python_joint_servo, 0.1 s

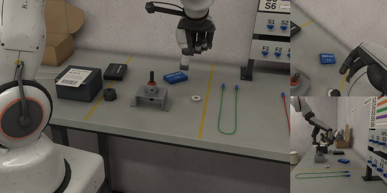R joints 29 12 114 36 37 -84, 592 -184 992, -1 0 -100, 98 17 -1, 27, tips 23 34 156, 23 101 158, 9 62 105, -14 57 94, -30 56 84. Torso joints 539. Camera -302 -378 1418, 81 29 -51, 34 -94 0
arm.servo_j([0.513, 0.211, 1.997, 0.631, 0.651, -1.465])
arm.gripper.move(0.027)
arm.move_thumb(0.023, 0.034, 0.156)
arm.move_index(0.023, 0.101, 0.158)
arm.move_middle(0.009, 0.062, 0.105)
arm.move_ring(-0.014, 0.057, 0.094)
arm.move_little(-0.030, 0.056, 0.084)
torso.move(0.539)

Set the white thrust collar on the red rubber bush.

arm.servo_j([0.531, 0.264, 1.970, 0.676, 0.635, -1.521])
arm.gripper.move(0.024)
arm.move_thumb(0.024, 0.035, 0.155)
arm.move_index(0.023, 0.098, 0.157)
